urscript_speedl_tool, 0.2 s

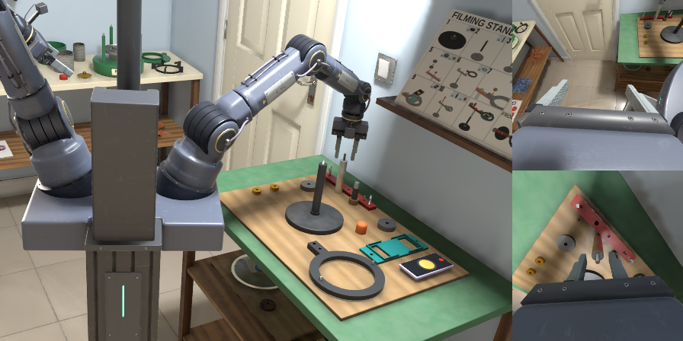R 372 786 1781, 0 100 0, 99 0 -15, 41. L -503 524 1653, 54 64 54, 57 20 -80, 110. Base. Camera 1717, 4 44 90, 99 -10 0

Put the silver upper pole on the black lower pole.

speedl(in_tool([0.002, 0.001, 0.124, 0.00, 0.00, 0.00]), a=5) # right
rq_move(160) # right
speedl(in_tool([0.001, 0.000, 0.002, 0.00, 0.00, 0.00]), a=5) # left
rq_move(0) # left
set_base([0.000, 0.000, 0.00])
